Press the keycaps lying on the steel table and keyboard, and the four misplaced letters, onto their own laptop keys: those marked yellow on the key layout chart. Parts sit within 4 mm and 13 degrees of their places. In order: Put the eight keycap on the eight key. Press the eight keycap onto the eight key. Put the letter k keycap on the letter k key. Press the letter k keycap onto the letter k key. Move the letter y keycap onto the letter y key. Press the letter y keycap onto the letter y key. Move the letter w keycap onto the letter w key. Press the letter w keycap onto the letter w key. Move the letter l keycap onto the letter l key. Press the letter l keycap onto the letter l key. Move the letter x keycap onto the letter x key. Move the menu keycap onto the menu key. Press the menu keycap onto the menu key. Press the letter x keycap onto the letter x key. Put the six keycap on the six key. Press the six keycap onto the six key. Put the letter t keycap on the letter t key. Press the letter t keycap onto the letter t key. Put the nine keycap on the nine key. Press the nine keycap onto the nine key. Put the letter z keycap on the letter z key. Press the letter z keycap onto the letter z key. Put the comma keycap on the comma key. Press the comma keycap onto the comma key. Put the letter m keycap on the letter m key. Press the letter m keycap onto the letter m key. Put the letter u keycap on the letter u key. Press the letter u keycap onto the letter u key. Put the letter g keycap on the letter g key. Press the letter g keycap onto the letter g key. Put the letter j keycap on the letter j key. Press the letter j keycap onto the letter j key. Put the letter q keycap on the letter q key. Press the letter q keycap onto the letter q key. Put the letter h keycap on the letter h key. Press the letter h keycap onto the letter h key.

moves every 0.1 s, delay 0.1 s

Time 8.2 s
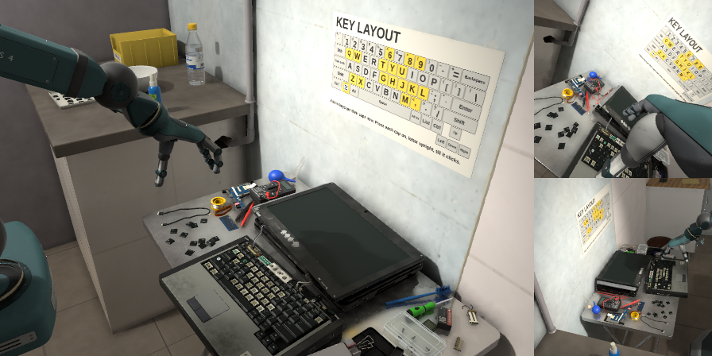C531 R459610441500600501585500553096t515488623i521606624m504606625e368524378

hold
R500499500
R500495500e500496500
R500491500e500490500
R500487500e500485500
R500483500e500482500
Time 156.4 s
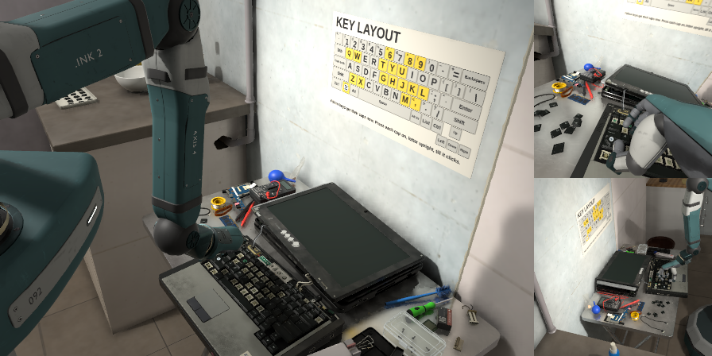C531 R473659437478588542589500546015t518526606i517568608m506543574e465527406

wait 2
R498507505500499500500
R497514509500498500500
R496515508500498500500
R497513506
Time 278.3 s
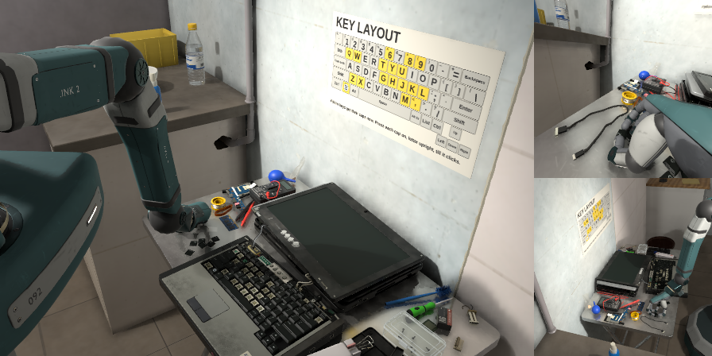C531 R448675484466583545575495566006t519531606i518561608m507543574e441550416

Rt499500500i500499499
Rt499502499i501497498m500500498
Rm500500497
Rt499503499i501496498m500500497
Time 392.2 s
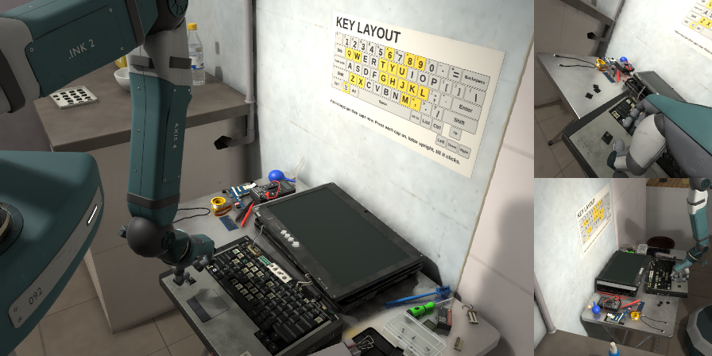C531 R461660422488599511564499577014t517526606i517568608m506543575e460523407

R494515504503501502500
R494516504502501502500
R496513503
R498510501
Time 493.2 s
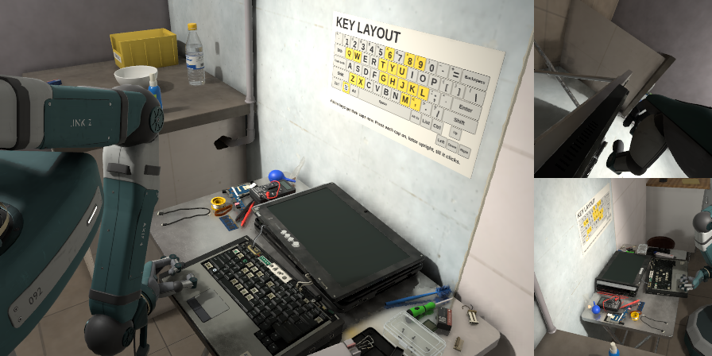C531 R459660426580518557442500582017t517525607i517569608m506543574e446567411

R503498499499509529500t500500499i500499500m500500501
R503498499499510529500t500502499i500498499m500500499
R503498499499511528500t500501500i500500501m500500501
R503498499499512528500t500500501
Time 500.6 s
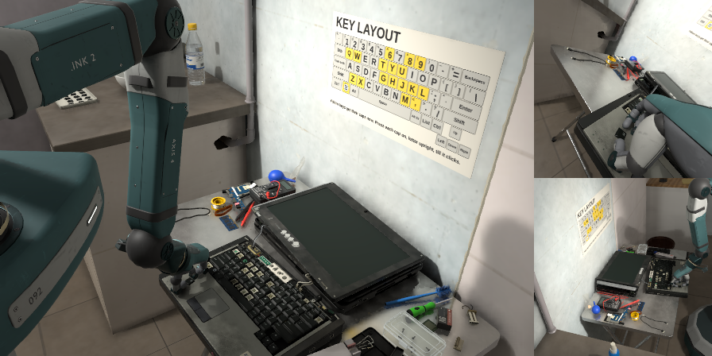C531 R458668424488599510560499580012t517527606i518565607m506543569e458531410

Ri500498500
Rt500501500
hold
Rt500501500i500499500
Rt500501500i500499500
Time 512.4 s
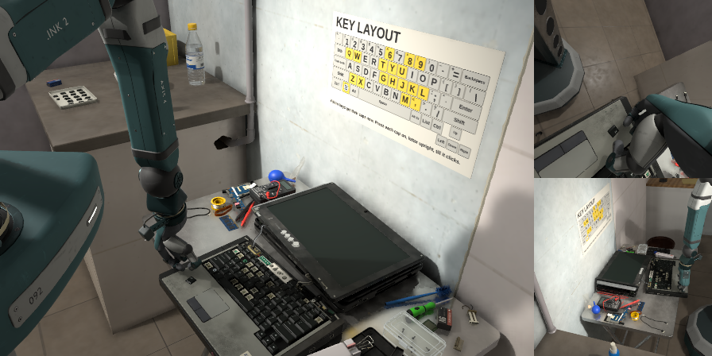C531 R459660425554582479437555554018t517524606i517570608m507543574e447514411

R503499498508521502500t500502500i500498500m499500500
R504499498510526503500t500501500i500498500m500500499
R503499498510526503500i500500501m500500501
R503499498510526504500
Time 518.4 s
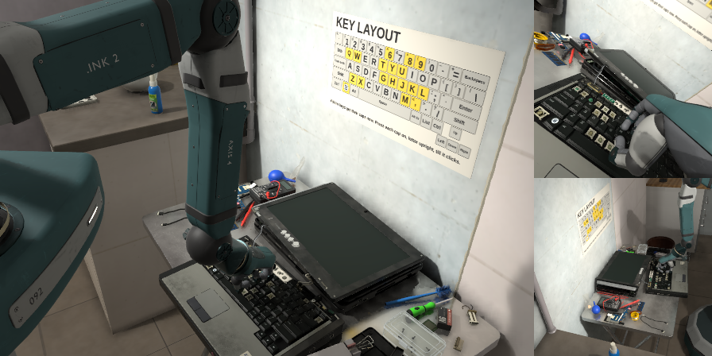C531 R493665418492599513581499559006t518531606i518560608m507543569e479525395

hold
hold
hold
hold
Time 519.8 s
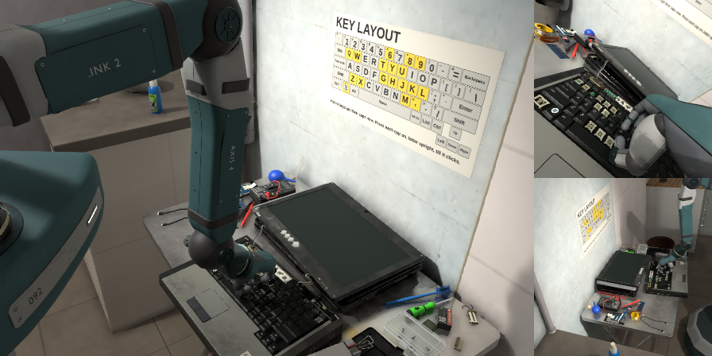C531 R493667417494599509578499562006t518531606i518560608m507543569e479527395

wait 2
Ri500498500
Ri500499500
Rt500499500i500501500
Rt500496501i500503499
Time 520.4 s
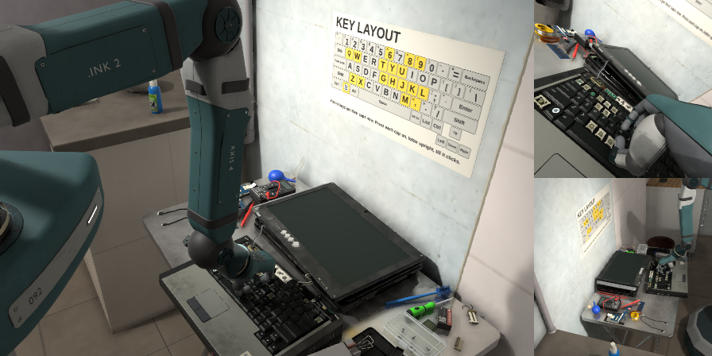C531 R493667417494599509578499563006t518531606i518560608m507543569e479527395

Rt499494501i499506499
Rt499496500i499507500m500500503
Rm500500504
Rm500500504
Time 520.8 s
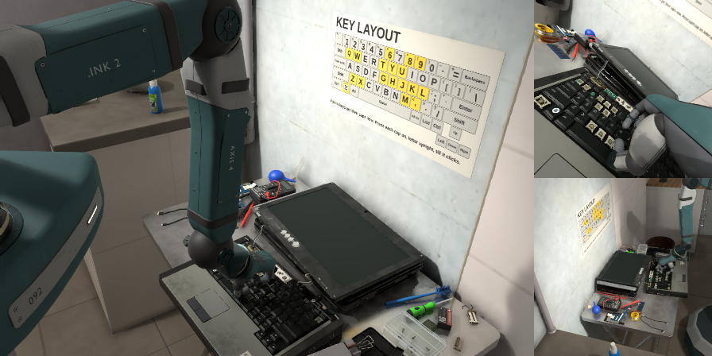C531 R493667417494599509578499563013t517526607i518565607m507543569e479527395

Rm500500503
hold
hold
R499496499
R499493498499500501500
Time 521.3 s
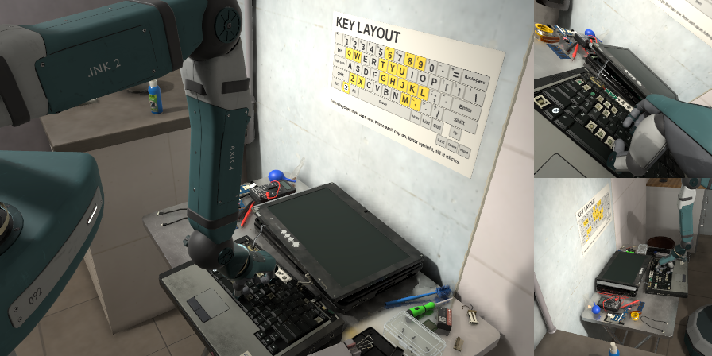C531 R493667417494599509578499563015t517526606i517568608m507543574e479527395

R496495496497501504500
R493498494495501506500
R494499495496501504500
hold
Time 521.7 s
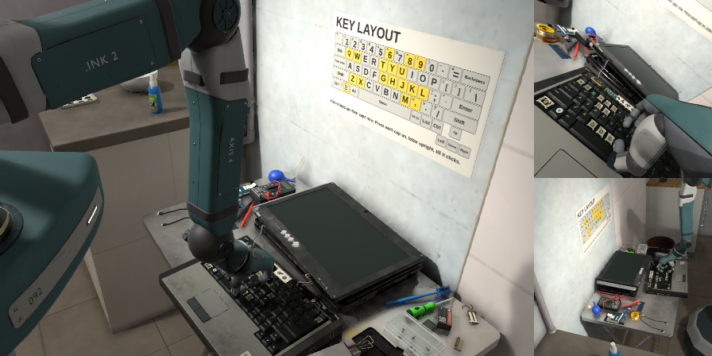C531 R491665415489599505579506562015t517526606i517568608m507543574e479524395

hold
R500500500500500500500
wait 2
R498503500
R497505499500499500500
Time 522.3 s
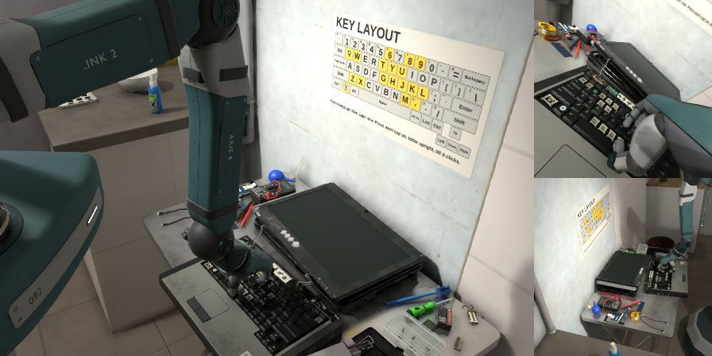C531 R490665415487599504579507561015t517526606i517568608m507543574e479523395

R497505499
R499503499
R500502500
hold
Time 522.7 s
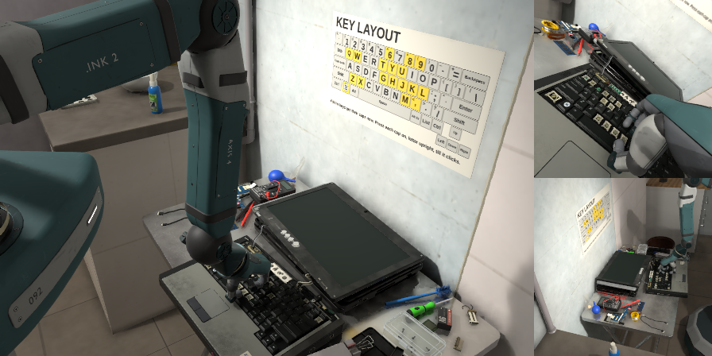C531 R489667415488599504578507562015t517526606i517568608m507543574e479525395

R500501500
hold
R500501499
hold
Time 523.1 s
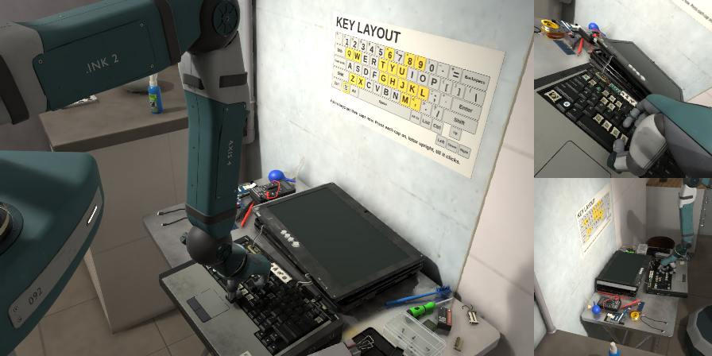C531 R489667415488599504578507562015t517526606i517568607m507543574e479526395

R500501500
hold
Ri500500501
hold
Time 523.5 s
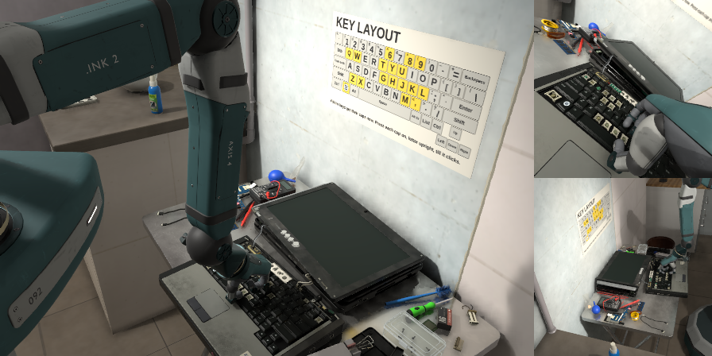C531 R489668415488599504578507562015t517526606i517568607m507543574e479526395

hold
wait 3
R500499499
R500497500
R502494501
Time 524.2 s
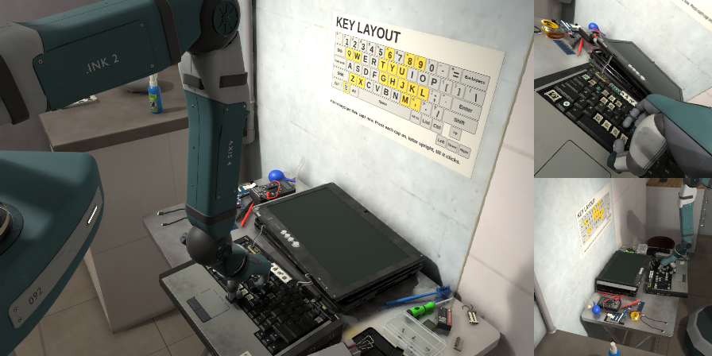C531 R489667414488599504578507562015t517526606i517568608m507543574e479525395

R504493501500501500500
hold
R501499500
hold
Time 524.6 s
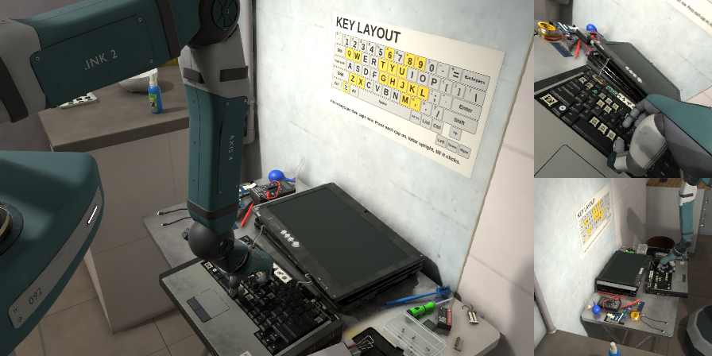C531 R490665415487599504579507561015t517526606i517568608m507543574e479523395

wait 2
R499486489495499502500t499489502i498512501
R499473478490497504500t498489505i498514504
R499468474489496505500t498489505i498512504
R498468473489497506500t499494504
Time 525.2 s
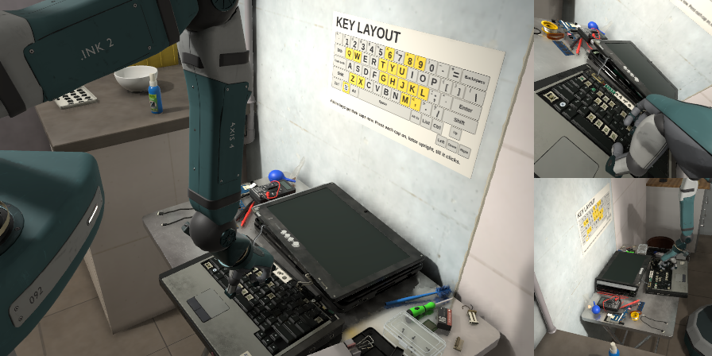C531 R490659410485599497577514562027t516518608i516576610m507543574e479516392

R499468474489497507500t500496501
R499470475490497507500
R500481483493498504500
R500494494497499502500
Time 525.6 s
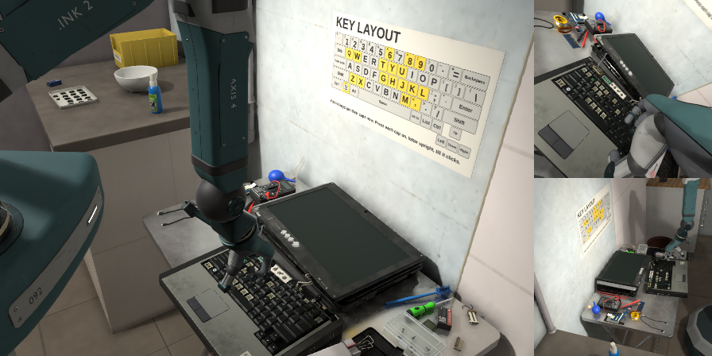C531 R489646398477595481572530562035t515512612i515582613m507543574e478499383

hold
hold
hold
hold
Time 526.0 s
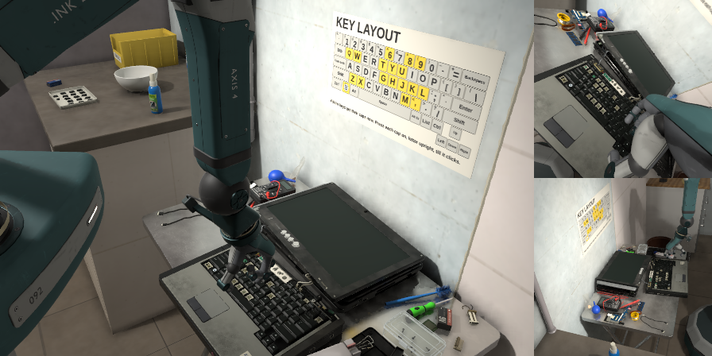C531 R489644397475594478571533562036t515512611i515582613m507543574e477497382

hold
hold
hold
hold
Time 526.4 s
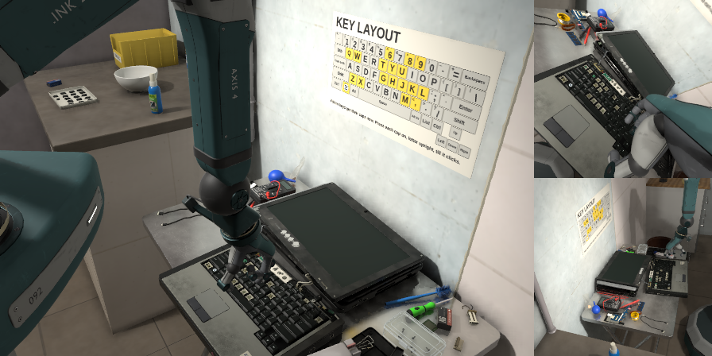C531 R489644397475594478571533562036t515512611i515582613m507543574e477497382

hold
hold
hold
hold
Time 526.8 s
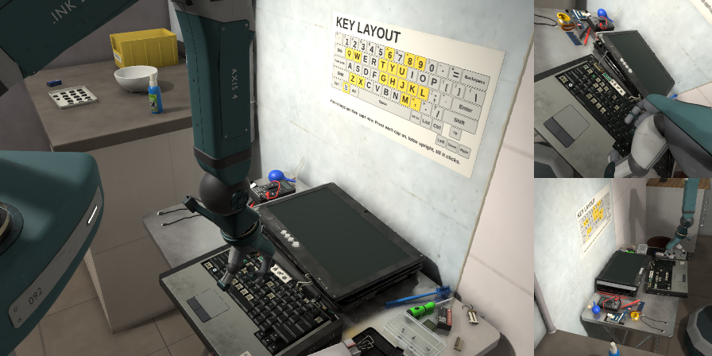C531 R489644397475594478571533562036t515512611i515582613m507543574e477497382

done
